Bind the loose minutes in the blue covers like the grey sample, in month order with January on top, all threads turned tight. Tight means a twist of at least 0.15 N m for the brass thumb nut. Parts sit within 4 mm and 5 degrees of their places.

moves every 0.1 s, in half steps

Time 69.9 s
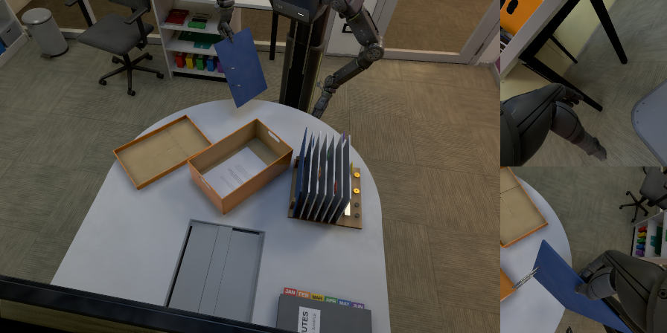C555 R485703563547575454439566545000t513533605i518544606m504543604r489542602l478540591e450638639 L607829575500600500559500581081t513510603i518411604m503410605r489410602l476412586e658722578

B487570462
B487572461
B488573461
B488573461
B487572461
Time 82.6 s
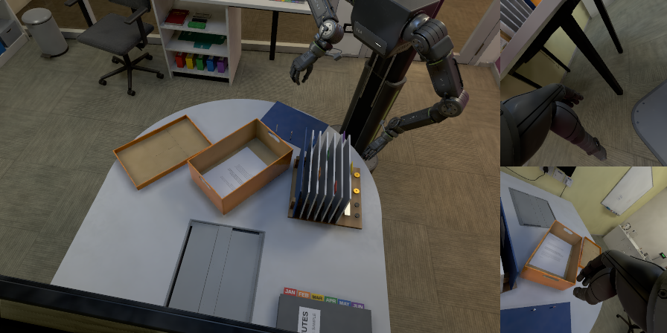C555 R553697489500600501407500463010t513528604i518551606m503551605r490551602l477553592e560630570 L668830505500600500586500552081t513510603i518411604m503410605r489410602l476412586e716722489

hold
R501498504
R499498506
hold
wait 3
B500501499
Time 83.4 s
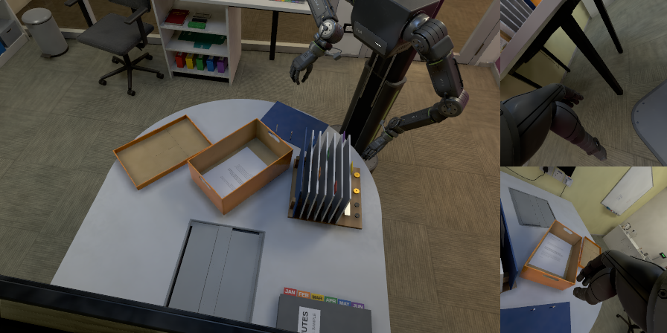C555 R553697490500600501407500463010t513528604i518551606m503551605r490551602l477553592e559630570 L668830505500600500586500552081t513510603i518411604m503410605r489410602l476412586e716722489

B499505497
B498512494
B497519491
B496525488
B495531484
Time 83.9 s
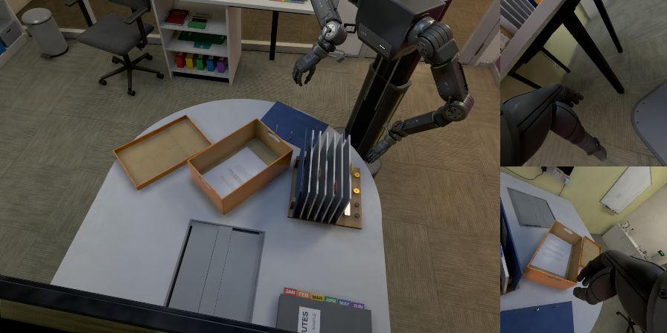C555 R556697487500600500406500466010t513528604i518551606m503551605r490551602l477553592e564630567 L672830498500600500587500549081t513510603i518411604m503410605r489410602l476412586e718722482

B494536481
R503500500 B494542479
B493547476
B492552474
B492555471
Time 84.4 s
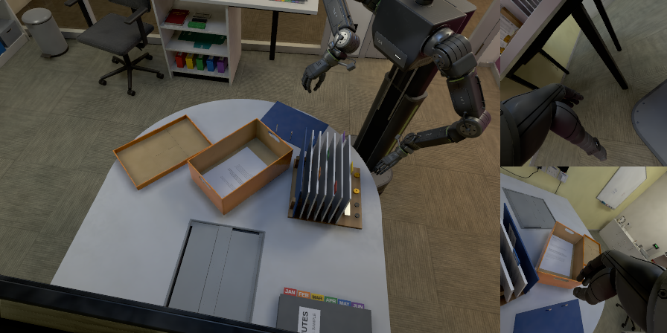C555 R564697477500600500404500474010t513528604i518551606m503551605r490551602l477553592e578630557 L681830479500600500591500541081t513510603i518411604m503410605r489410602l476412586e725722460

B492559470
B491562468
B490565467
B490567466
B491569465
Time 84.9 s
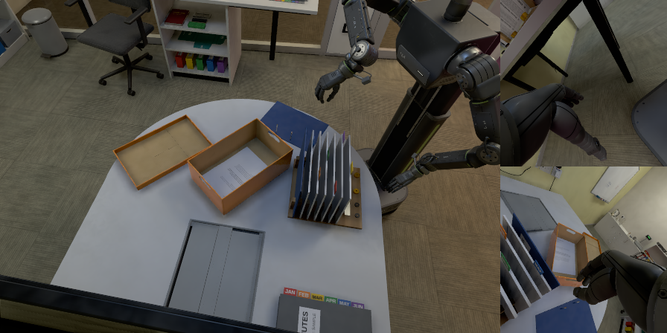C555 R575697462500600500401500485010t513528604i518551606m503551605r490551602l477553592e597630541 L690830450500600500595500530081t513510603i518411604m503410605r489410602l476412586e732722427

B491570465
B490569464
B490569465
B490568465
B491566466
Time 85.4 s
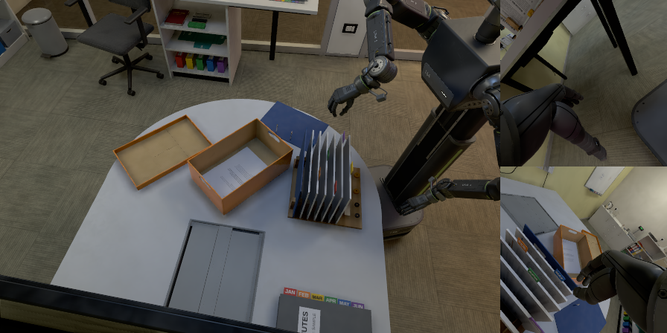C555 R583697445500600501400500498010t513528604i518551606m503551605r490551602l477553592e616630520 L696830418500600500598500518081t513510603i518411604m503410605r489410602l476412586e735722390

B491563467
B491561469
B491558471
B492554473
B493549475
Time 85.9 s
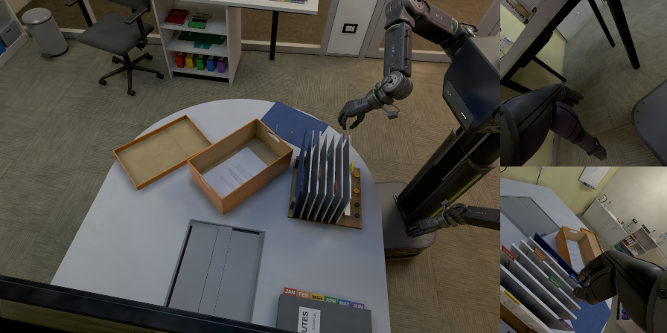C555 R589697430500600501400500509010t513528604i518551606m503551605r490551602l477553592e630630500 L699830391500600500600500507081t513510603i518411604m503410605r489410602l476412586e734722358

B494544477
B494539480
B495534483
B495528486
B496522489
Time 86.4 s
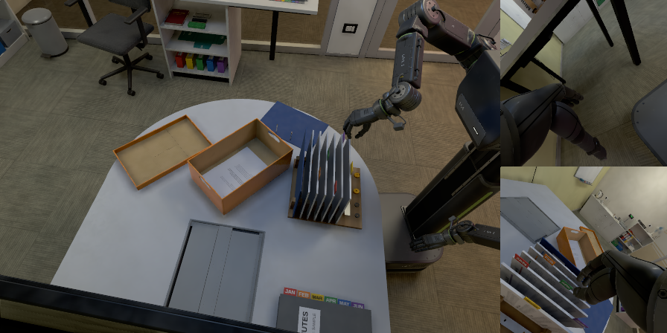C555 R592697420501600501401500515010t513528604i518551606m503551605r490551602l477553592e637630487 L698830375500600501600500501081t513510603i518411604m503410605r489410602l476412586e731722338

B497515492
B499509495
hold
hold
hold
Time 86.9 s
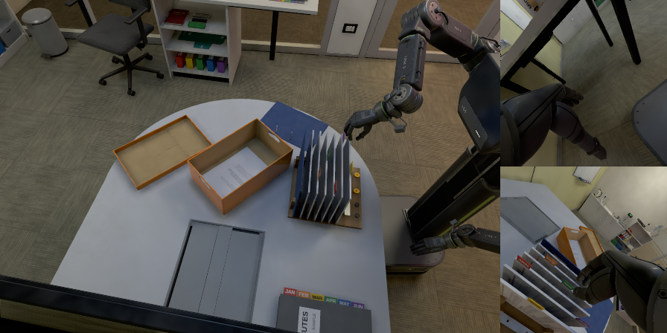C555 R592697419501600500401501516010t513528604i518551606m503551605r490551602l477553592e639630485 L698830372500600500600500500081t513510603i518411604m503410605r489410602l476412586e730722334

hold
hold
hold
hold
hold
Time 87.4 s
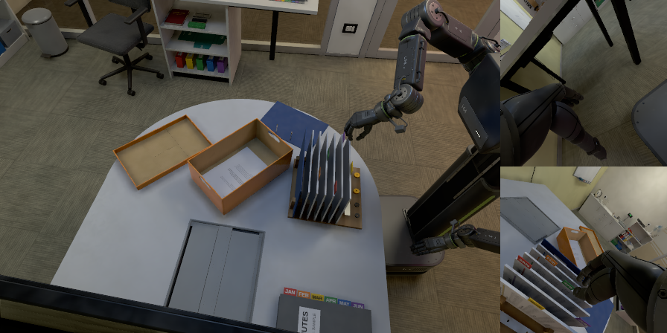C555 R592697419500600500401500516010t513528604i518551606m503551605r490551602l477553592e639630484 L698830372500600500600500500081t513510603i518411604m503410605r489410602l476412586e730722334

hold
R502504503e500508500 L501506502e500506500
R503518500e499520498 L501520502e500520500
R503538500e499538498 L501538502e498538501
R501556502e499554498 L501556502e499554506
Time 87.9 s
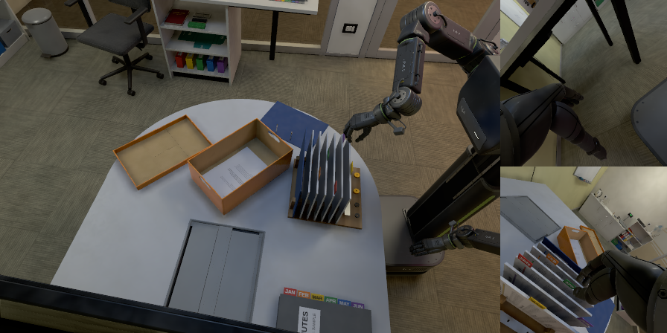C555 R592700419500600500401500516010t513528604i518551606m503551605r490551602l477553592e639633484 L698833372500600500600500500081t513510603i518411604m503410605r489410602l476412586e730724334

R502568503e497562500 L501568502e499564508
R502564503e497562500 L501566502e499564506
R502560503e499560498 L501560502e500560503
R501554502e500558500 L503556500e500556500
R501554502e500556500 L503554500e500556497
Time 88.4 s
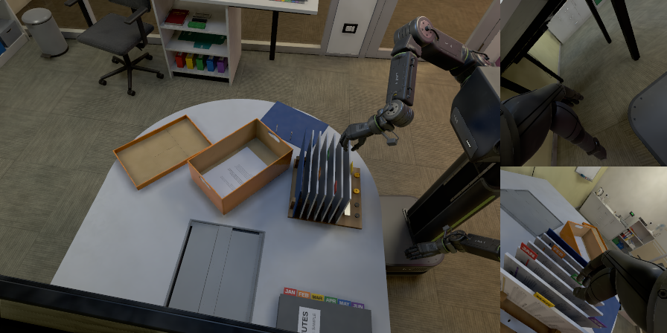C555 R592713419501600500401500516010t513528604i518551606m503551605r490551602l477553592e638644484 L698846372500600500600500500081t513510603i518411604m503410605r489410602l476412586e730736335

R503552500e500556500 L503552500e499554496
R502544503e503552500 L501544502e501550492
Re503536500 Le501534492
R502512503
hold
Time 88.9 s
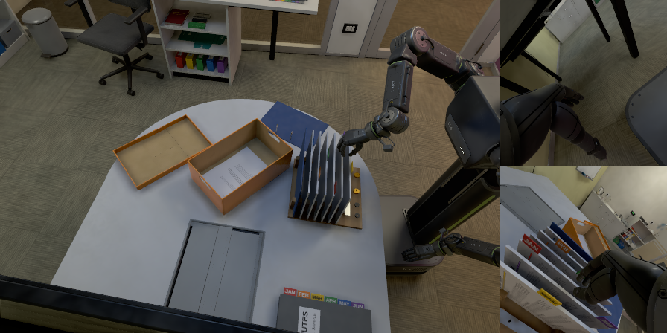C555 R592719419500600500401500516010t513528604i518551606m503551605r490551602l477553592e639653484 L698852372500600500600500500081t513510603i518411604m503410605r489410602l476412586e730744334

hold
hold
R504520512
R506542521498502501500
R506564524
R503574518
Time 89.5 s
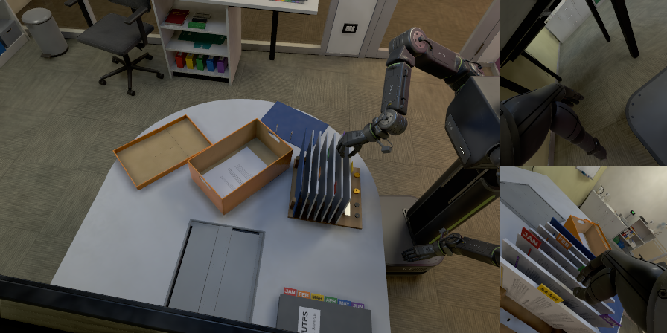C555 R592724421500600500401500517010t513528604i518551606m503551605r490551602l477553592e638655486 L698852372500600500600500500081t513510603i518411604m503410605r489410602l476412586e730745334

R503570510
R505558504
R507542502e493516488
R508530501e497508490
Re498504491
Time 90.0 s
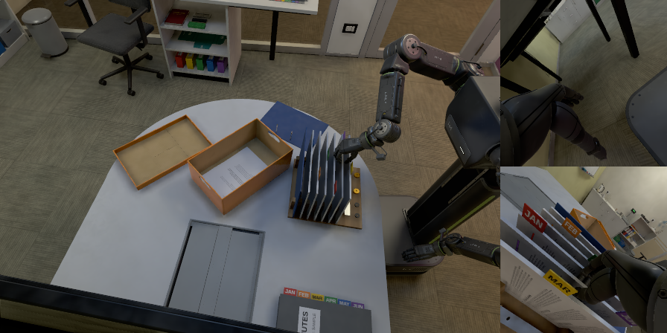C555 R593735422500600500401500517010t513528604i518551606m503551605r490551602l477553592e636660485 L698852372500600500600500500081t513510603i518411604m503410605r489410602l476412586e730744334

hold
hold
hold
Rt500502500i500496500m500497500r500497500l500496500
Rt500504500i500494500m500495500r500495500l500494500
Rt500504500i500499499m500501500r500494500l500494500
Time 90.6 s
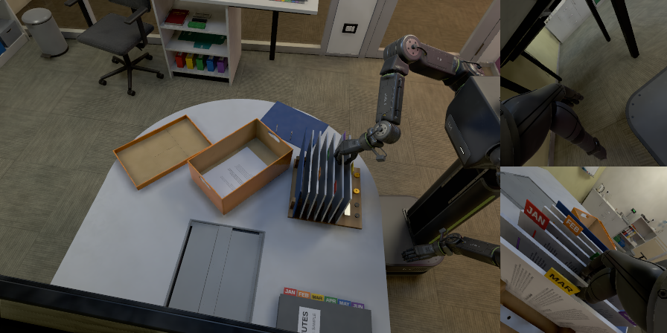C555 R593736422500600500401500517007t513530604i518549606m503550606r489550603l477549592e636660484 L698852372500600500600500500081t513510603i518411604m503410605r489410602l476412586e730745334

R503500500t500504500i500500499m500501500r500500499l500495500
Rt500504500r500501499l501500499
Rt500501500i500499500m500499500r500498499l501498499
Rt501511496i499492498m500496499r500498499
Rt503521489i499486494m500493496r501496499
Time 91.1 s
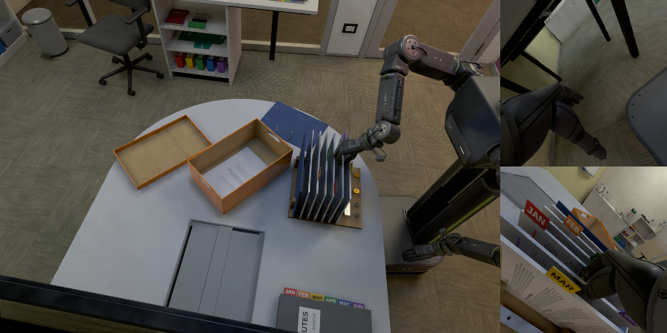C555 R593736422500600500401500517002t513534604i518548605m503549605r489549602l476548592e636660484 L698852372500600500600500500081t513510603i518411604m503410605r489410602l476412586e730745334

R504496502t504528484i499482492m500491496r501495498l501497499
R504472502i499484492
R505442504i500483493l501497499
R507406515m501492496
R510386535t504528485
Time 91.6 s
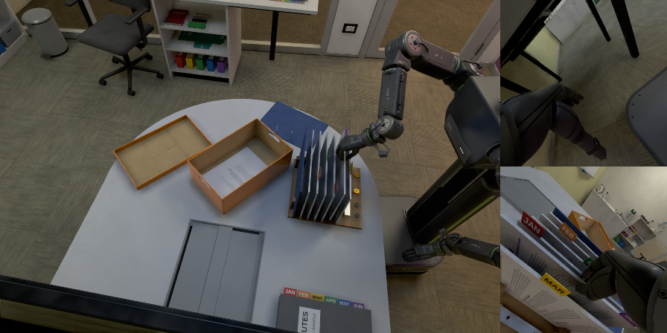C555 R593728422500600500401500517000t512535604i515547605m503548605r490548602l476547592e637657486 L698852372500600500600500500081t513510603i518411604m503410605r489410602l476412586e730745334

R515396569e537438570
R519422604e548432589
R525452630e555442607
R527472643e556460618
R529484649i502481491r500498500e558480627
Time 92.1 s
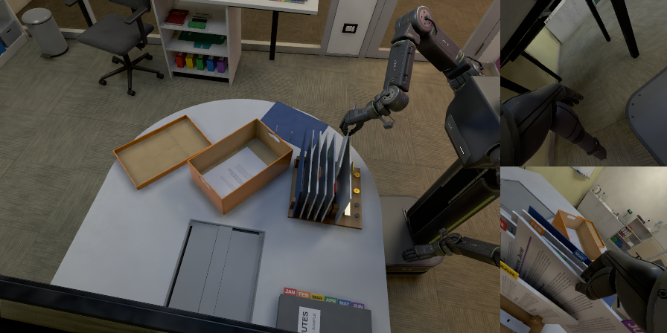C555 R597716443500600499401500517000t513536604i515549606m503548604r490546601l477545591e645646504 L698852372500600500600500500081t513510603i518411604m503410605r489410602l476412586e730745334

R529490649e560504636
R529490649502500499500e565520637
R529490649e574528635
R531490651e583534630
R529488649e594538625
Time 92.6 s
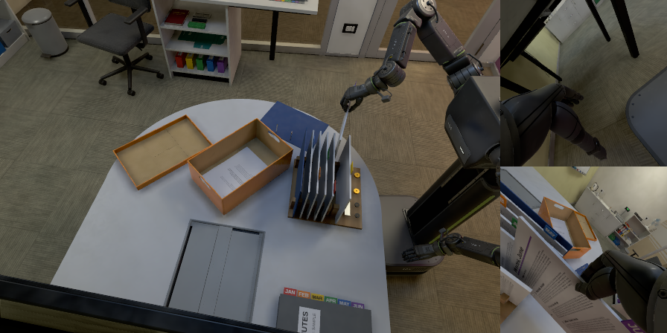C555 R602714472500600500401500517000t513536604i515549606m503547604r490546602l477545591e658648530 L698852372500600500600500500081t513510603i518411604m503410605r489410602l476412586e730745334

R530490646e598548617
R529490642e601556604
R524492620t502526485i501480490
R521494595
R514496560 L502500499
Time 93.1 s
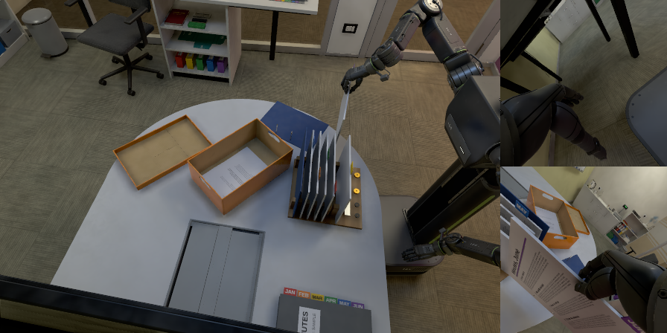C555 R606713496500600499401500517000t514535604i520548605m503547604r490546602l477545591e676658550 L698852372500600500600500500081t513510603i518411604m503410605r489410602l476412586e730745334

Ri497483492
hold
Rt500528484i495486494
Ri493489495m501495498r500497499
Rt501529484i494487494l501498500
